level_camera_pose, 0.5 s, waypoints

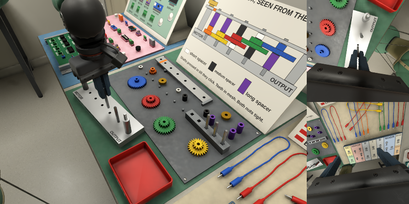R 227 202 84, 0 100 0, 51 0 -86, 110. L -149 386 441, 0 100 0, -76 0 -65, 6. Camera 485, -3 70 72, 100 4 0
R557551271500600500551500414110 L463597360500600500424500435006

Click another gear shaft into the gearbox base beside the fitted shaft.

L463599360500600500424500435000
